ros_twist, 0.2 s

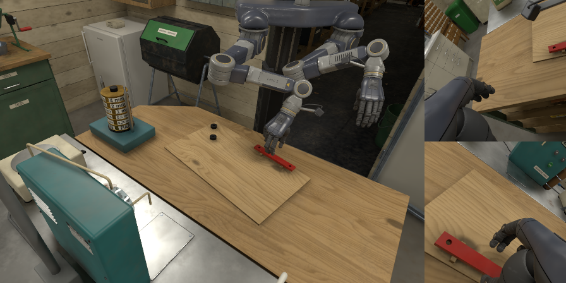R 490 -163 947, 0 0 -100, 62 -78 0, 44, tips 14 17 124, 23 76 125, 6 77 125, -10 40 66, -22 39 60. L 451 142 1068, 0 0 -100, -94 34 0, 96, tips 15 12 123, 21 -106 124, 4 -106 125, -13 -107 122, -28 -104 102. Base. Camera 1277 -480 1593, -79 7 -61, 7 100 2

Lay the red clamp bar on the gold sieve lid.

right_twist: {linear: {x: 0.001, y: -0.007, z: -0.001}, angular: {x: 0.00, y: 0.00, z: 0.00}}
right_gripper: {position: 0.045}
right_thumb: {thumb_x: 0.000, thumb_y: 0.000, thumb_z: 0.000}
right_index: {index_x: 0.000, index_y: 0.000, index_z: 0.000}
right_middle: {middle_x: 0.000, middle_y: 0.000, middle_z: 0.000}
right_ring: {ring_x: 0.000, ring_y: 0.000, ring_z: 0.000}
right_little: {little_x: 0.000, little_y: 0.000, little_z: 0.000}
left_twist: {linear: {x: 0.000, y: 0.000, z: 0.000}, angular: {x: 0.00, y: 0.00, z: 0.00}}
left_gripper: {position: 0.096}
left_thumb: {thumb_x: 0.000, thumb_y: 0.000, thumb_z: 0.000}
left_index: {index_x: 0.000, index_y: 0.000, index_z: 0.000}
left_middle: {middle_x: 0.000, middle_y: 0.000, middle_z: 0.000}
left_ring: {ring_x: 0.000, ring_y: 0.000, ring_z: 0.000}
left_little: {little_x: 0.000, little_y: 0.000, little_z: 0.000}
cmd_vel: {linear: {x: 0.000, y: 0.000}, angular: {z: 0.00}}
